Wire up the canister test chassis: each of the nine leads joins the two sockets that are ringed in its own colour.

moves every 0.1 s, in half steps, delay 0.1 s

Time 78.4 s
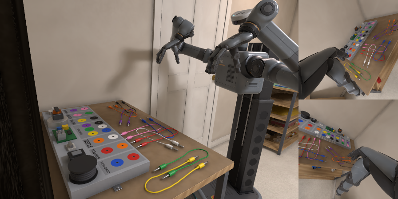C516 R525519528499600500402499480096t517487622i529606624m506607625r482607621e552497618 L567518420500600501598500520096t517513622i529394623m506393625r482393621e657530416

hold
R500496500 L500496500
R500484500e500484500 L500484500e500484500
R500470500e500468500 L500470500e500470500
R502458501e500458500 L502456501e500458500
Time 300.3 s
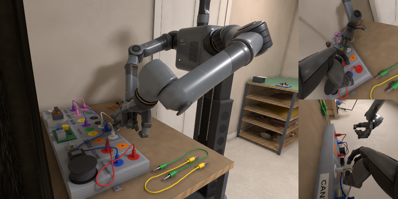C516 R461580422430556455523459412009t518528608i526565608m506544575r487540567e476510536 L493566381498600500556501417013t517474608i526433609m506456575r487460567e578492396

R507466537497518482500e480484532 L566576519502536508500
R494476536495522478500e485492528 L547582515503534507500
R487482537492524474500 L532580513504528505500
R484484537492526474500 L523566509504522505500
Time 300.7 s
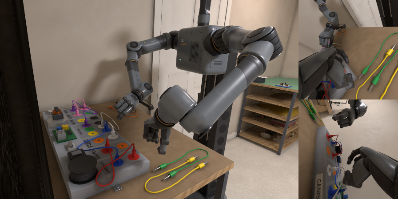C516 R464572430432563462507454411009t518528608i526565608m506544575r487540567e472506543 L508582384492600503532506405019t517479608i526429609m506456575r487460567e583497396

R483488539491526476500 L517542506501512503500
R483490539490526478500 L511520505
R480492537489526477500e493504531 L505506503
R477494537489526477500 L502502501500500500500
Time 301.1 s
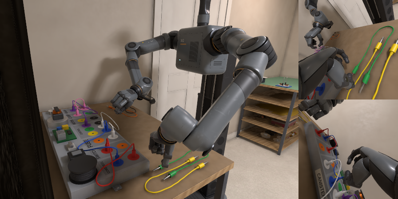C516 R461570439439573469482449416009t518528608i526565608m506544575r487540567e470507551 L511592386490599506522508403019t517479608i526429609m506456575r487460567e582503397

R475494536489526477500 L500500500
R475494536489524477500
R475494536488524478500
R477496537486526477500e498506529
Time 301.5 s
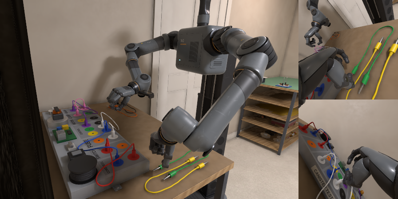C516 R456569447447580473457447426009t518528608i526565608m506544575r487540567e469509558 L512592386490599506522508403019t517479608i526429609m506456575r487460567e582503397

R478496536485526479500
R475494536487524480500
R473494540487522483500
R476494539488518485500
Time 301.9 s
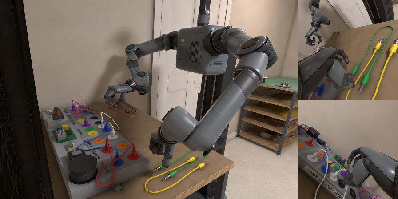C516 R452569454454585473439448440009t518528608i526565608m506544575r487540567e469510565 L512592386490599506522508403019t517479608i526429609m506456575r487460567e582503397

R484496526
R494498510
R500500500500500500500e498494496
hold
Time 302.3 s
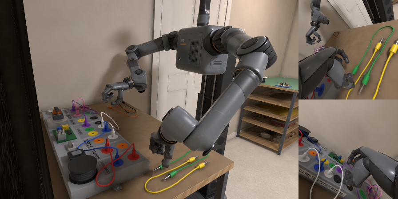C516 R448567461459587471429450450009t518528608i526565608m506544575r487540567e469511571 L512592386490599506522508403019t517479608i526429609m506456575r487460567e582503397

hold
L500518504
L501536510
L501542510
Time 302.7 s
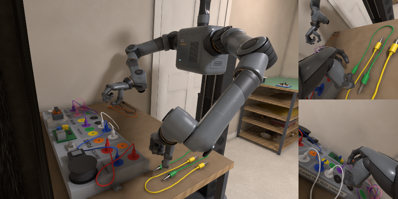C516 R448568460459587471429450451009t518528608i526565608m506544575r487540567e469510570 L512593386490599506522508403019t517479608i526429609m506456575r487460567e581504397

L500536504
L502528501
L502522501
L502514501
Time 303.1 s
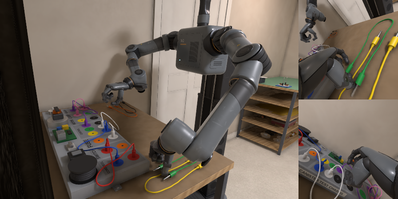C516 R448568460459587471429450450009t518528608i526565608m506544575r487540567e469510570 L512601387490599506522508403019t517478608i526429609m506456575r487460567e579509399

hold
L501512503
Lt500502501
hold
